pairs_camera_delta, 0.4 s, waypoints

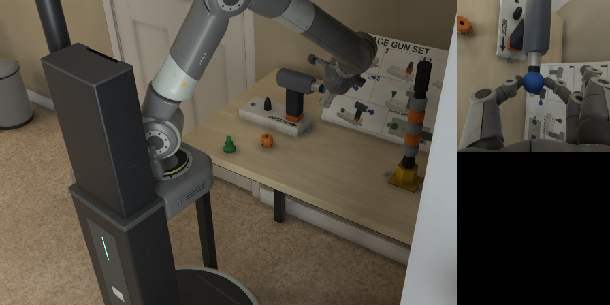R 303 -189 1609, -5 21 98, 46 -86 21, 38, tips 0 -32 175, 30 97 176, 0 29 177, -30 99 175. Base. Camera 992, -6 -81 -59

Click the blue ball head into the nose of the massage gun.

position x=+7 y=+4 z=-4 rotation rx=+0.0 ry=-0.1 rz=+0.1 grip=-14 thumb thumb_x=+0 thumb_y=+20 thumb_z=-7 index index_x=+0 index_y=+0 index_z=+0 middle middle_x=+0 middle_y=-32 middle_z=-12 ring ring_x=+0 ring_y=+0 ring_z=+0 | base forward=+0 left=+0 turn_left=+0.0
